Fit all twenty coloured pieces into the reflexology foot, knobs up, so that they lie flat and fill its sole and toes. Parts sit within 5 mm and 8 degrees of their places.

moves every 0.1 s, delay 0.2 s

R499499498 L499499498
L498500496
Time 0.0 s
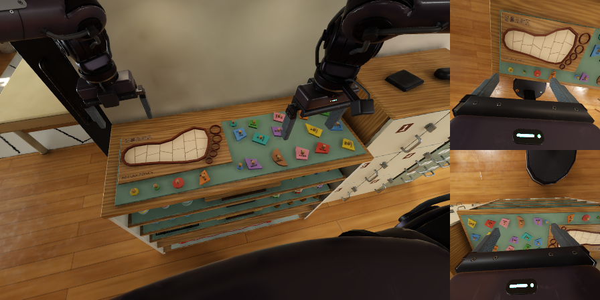C554 R552596333500600500404500472110e608510286 L436601348500600500596500528110e412514277

L496501493
L492501488
L487502482
L483504475
L479505469
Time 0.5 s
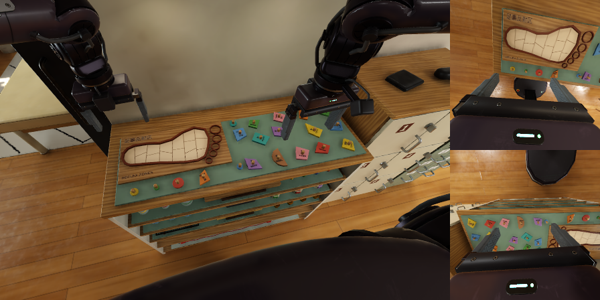C554 R552596333500600500404500472110e608510285 L433602343500600500596500528110e407514274

L476506466
R500499499 L475506463e474501472
L474506461e475501469
L474506462e476504468
L475507463e478507469
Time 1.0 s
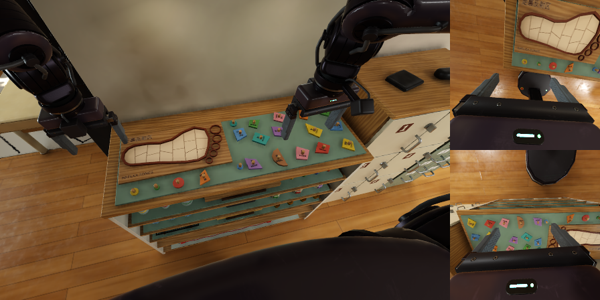C554 R552595333500600500404500472110e608510286 L419606323500600500596500528110e392515258

L476506465e481508470
L479505470e485508474
L483504475e488507478
L488503481
L493502488
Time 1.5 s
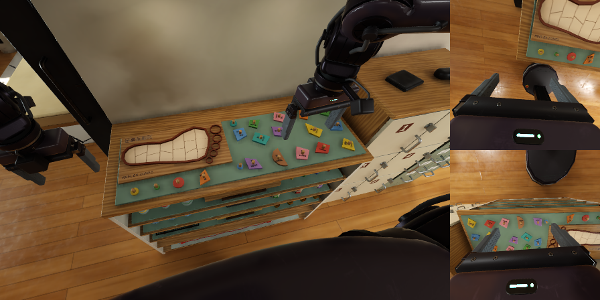C554 R552595333500600500404500472110e608510286 L408609308500600500596500528110e382519241

L497501493
hold
hold
hold
hold
hold
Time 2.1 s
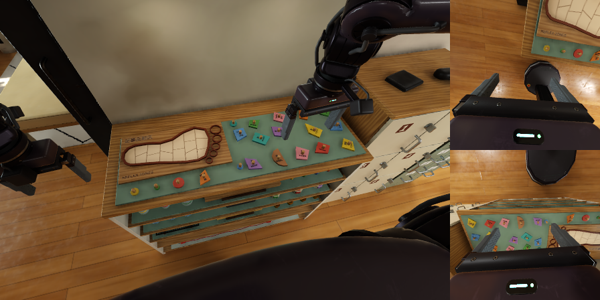C554 R552596333500600500404500472110e608510286 L406610305500600500596500528110e380521238

L500499498
hold
L500499498
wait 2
L500499499
R502500499
R506500499501500499500
R512501500501501499500e501498495
R518502500501501499500e503497491
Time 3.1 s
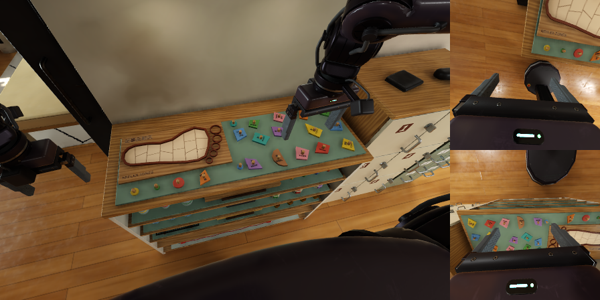C554 R554596333501600500404501472110e609510286 L406610305500600500596500528110e380521238

R523502500502501498500e504498489
R526503499502501498500e506499487
R529504497501501498500e507500485
R532505496501502498500e508501484
R533507494501502498500e509503483
